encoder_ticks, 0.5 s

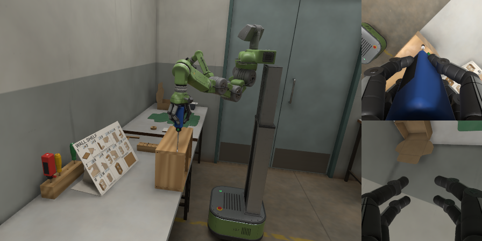R joints 35 35 48 60 35 -108 -82, 640 -591 537, 67 -47 -58, 30 88 -36, 40, tips 19 -28 146, 18 28 147, -18 28 147, -18 -28 147. L joints 57 59 39 18 66 -154 -125, 411 695 397, 1 0 -100, 69 72 1, 19, tips 23 16 144, 18 -19 145, -18 -14 144, -18 16 144. Torso joints 753. Base. Camera 204 1793 755, 17 -94 -30, -98 -19 5
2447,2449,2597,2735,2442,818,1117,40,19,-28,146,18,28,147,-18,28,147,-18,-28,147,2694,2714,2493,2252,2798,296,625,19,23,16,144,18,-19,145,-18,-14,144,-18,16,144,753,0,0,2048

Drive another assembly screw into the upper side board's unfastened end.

2445,2451,2597,2734,2441,817,1118,40,19,-28,146,18,28,147,-18,28,147,-18,-28,147,2694,2715,2473,2256,2795,302,614,5,19,-15,126,15,28,114,-20,29,108,-21,-28,114,752,0,0,2048
